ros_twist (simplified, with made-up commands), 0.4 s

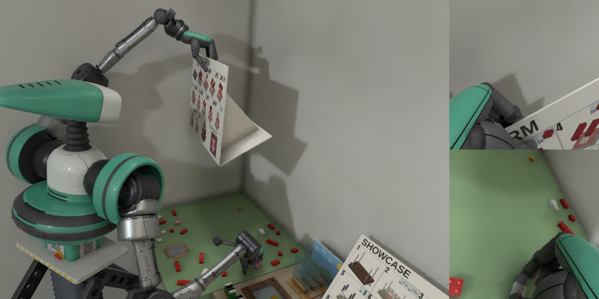R 356 -399 15, 3 2 -100, 94 33 3, 4, tips 15 31 124, 16 57 125, 6 44 72, -10 40 64, -21 39 58. L 453 -162 674, -10 -39 -92, -69 69 -22, 0, tips 15 -36 123, 21 -49 125, 4 -47 123, -12 -45 121, -28 -49 109. Base. Camera -543 -844 878, 79 48 -38, 53 -85 3

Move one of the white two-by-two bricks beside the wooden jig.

right_twist: {linear: {x: -0.003, y: 0.007, z: 0.033}, angular: {x: 0.00, y: 0.01, z: 0.04}}
right_gripper: {position: 0.000}
right_thumb: {thumb_x: 0.000, thumb_y: 0.000, thumb_z: 0.000}
right_index: {index_x: 0.000, index_y: 0.000, index_z: 0.000}
right_middle: {middle_x: 0.000, middle_y: 0.001, middle_z: -0.009}
right_ring: {ring_x: 0.000, ring_y: 0.000, ring_z: -0.010}
right_little: {little_x: -0.001, little_y: 0.000, little_z: -0.007}
left_twist: {linear: {x: 0.000, y: 0.000, z: 0.000}, angular: {x: 0.00, y: 0.00, z: 0.00}}
left_gripper: {position: 0.000}
left_thumb: {thumb_x: -0.001, thumb_y: 0.002, thumb_z: 0.001}
left_index: {index_x: 0.000, index_y: 0.000, index_z: 0.000}
left_middle: {middle_x: 0.000, middle_y: 0.000, middle_z: 0.000}
left_ring: {ring_x: 0.002, ring_y: 0.001, ring_z: -0.003}
left_little: {little_x: 0.000, little_y: 0.000, little_z: 0.000}
cmd_vel: {linear: {x: 0.000, y: 0.000}, angular: {z: 0.000}}
